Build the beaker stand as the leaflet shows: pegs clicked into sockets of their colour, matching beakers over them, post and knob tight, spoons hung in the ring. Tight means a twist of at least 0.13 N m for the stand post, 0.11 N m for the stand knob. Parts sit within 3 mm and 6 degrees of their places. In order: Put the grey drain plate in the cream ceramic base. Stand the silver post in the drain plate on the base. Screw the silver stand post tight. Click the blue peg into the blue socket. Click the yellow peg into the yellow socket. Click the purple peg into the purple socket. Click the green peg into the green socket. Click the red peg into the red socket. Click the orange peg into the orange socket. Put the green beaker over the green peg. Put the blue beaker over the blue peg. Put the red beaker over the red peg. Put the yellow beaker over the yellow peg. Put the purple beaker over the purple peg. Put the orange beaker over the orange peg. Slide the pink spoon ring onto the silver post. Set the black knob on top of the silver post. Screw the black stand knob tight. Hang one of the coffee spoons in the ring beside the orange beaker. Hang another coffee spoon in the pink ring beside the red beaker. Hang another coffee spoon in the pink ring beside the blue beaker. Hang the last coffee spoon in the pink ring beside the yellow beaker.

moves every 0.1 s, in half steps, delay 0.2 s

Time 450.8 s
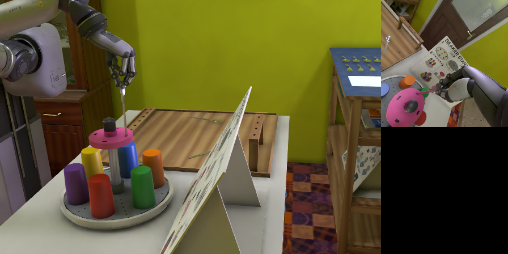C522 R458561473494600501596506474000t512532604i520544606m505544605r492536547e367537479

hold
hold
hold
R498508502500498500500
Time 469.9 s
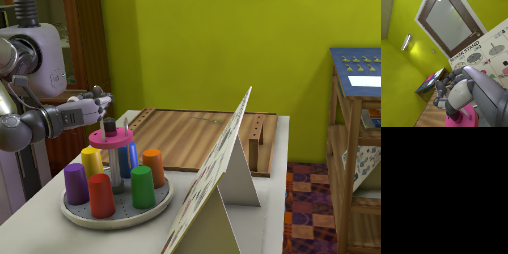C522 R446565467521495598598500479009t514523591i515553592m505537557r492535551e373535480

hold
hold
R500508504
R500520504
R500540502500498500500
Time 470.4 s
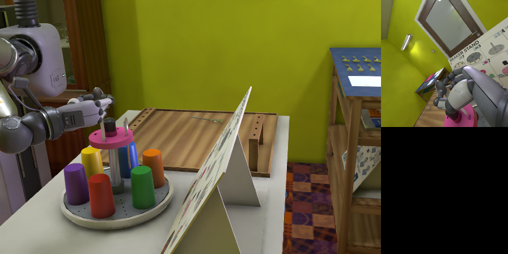C522 R446566467521495598598500479009t514523591i515553592m505537557r492535551e374536480

R500558502
R500570502500498500500
R500572502500498500500e519552488
R498566502
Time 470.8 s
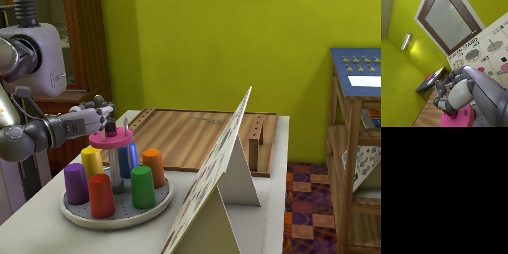C522 R446572467520495598598500480009t514523591i515553592m505537557r492535551e375539479

R498554502500498500500
R498538502
R500522502
R500510504498500500500
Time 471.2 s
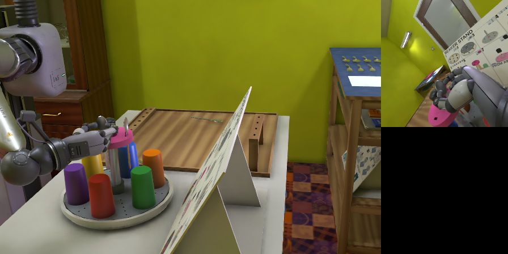C522 R446583467519494598598500481009t514523591i515553592m505537557r492535551e378547478

hold
hold
hold
hold
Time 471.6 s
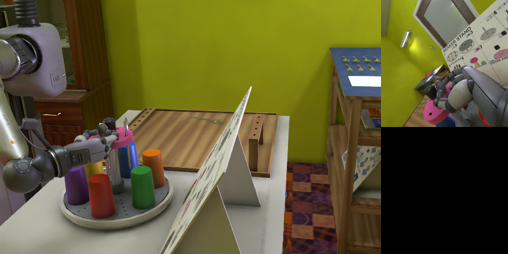C522 R446586467519495598598500481009t514523591i515553592m505537557r492535551e380549478

Rt500501499i500498499
Rt499500500i500499500
Rt500498500i500502500
Rt500497500i500503500
R500498502t500495500i500505500
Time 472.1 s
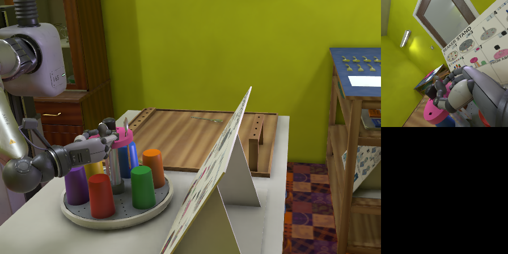C522 R446586467519495598598500481009t515523591i515553592m505537557r492535551e380549478

Rt499492500i499510500m500500502r500500501
Rt499494500m500500503r500499503
Ri498506500m500500504
Rm500500503r500499503
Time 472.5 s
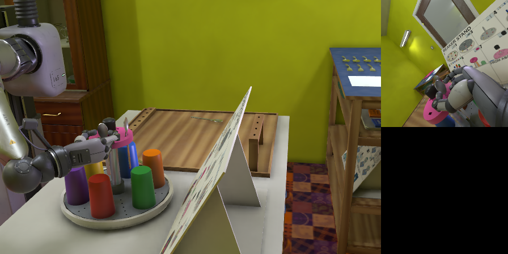C522 R446587467519495598598501481017t514518591i515558592m505537558r492535551e380549478

Rm500500502r500500502
hold
Rm500500501
hold
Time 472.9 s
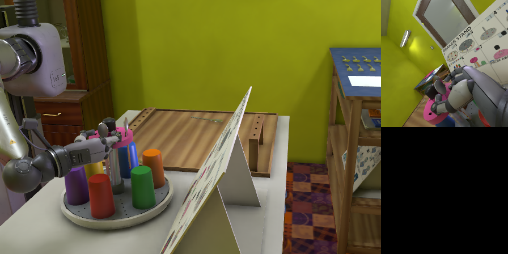C522 R447586467519495598598500481023t514514591i513564592m505537562r492533555e380549478

hold
hold
hold
R498488496
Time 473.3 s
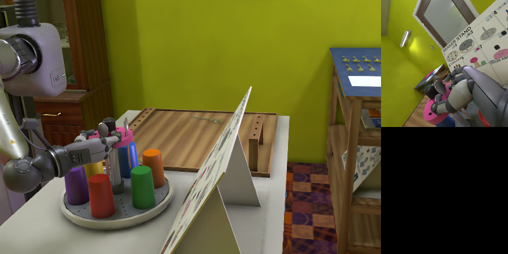C522 R447586467519495598598500481023t514514591i513564592m505537562r492534555e380549478

R497474488
R493452475
R492432467
R495416470
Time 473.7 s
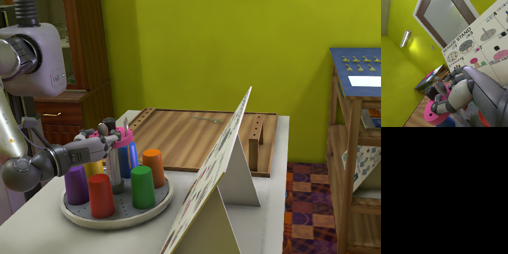C522 R446585466519495598598501481023t514514591i513564592m505537562r492534555e380548478

R496406484e480466504
R501410510e471452507
R503418530e465444510
R504438538
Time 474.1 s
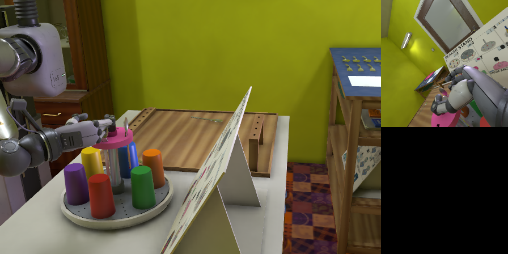C522 R445573461519495598598501481023t514514591i513564592m505537562r492534555e378544478

R504456534
R502476522
R501488512
hold
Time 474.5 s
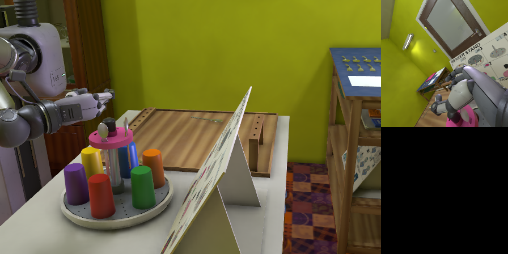C522 R446561466519495598598500481023t514514591i513564592m505537562r492534555e373536480

hold
hold
B500504500
B500515500
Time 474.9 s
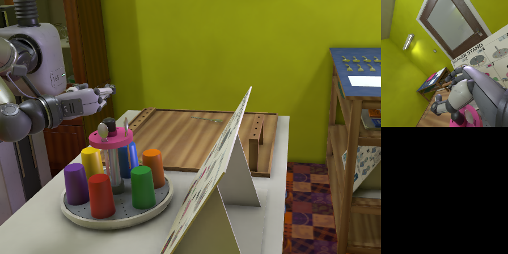C522 R446560467519495598598500481023t514514591i513564592m505537562r492534555e372534481

B500531500
B500544500
B500553500
B500556501
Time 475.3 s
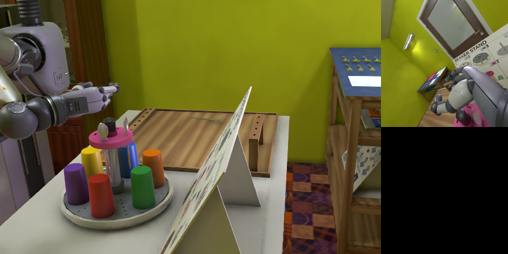C522 R448561474519495598598501481023t514514591i513564592m505537562r492534555e374534487

B500553501
B500544500
B500531500
B500515500
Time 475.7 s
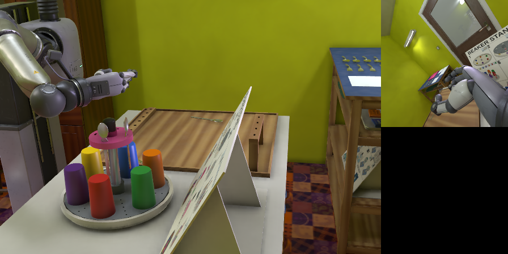C522 R454560499519495598598500481023t514514591i513564592m505537562r492534555e379534510

hold
hold
hold
hold
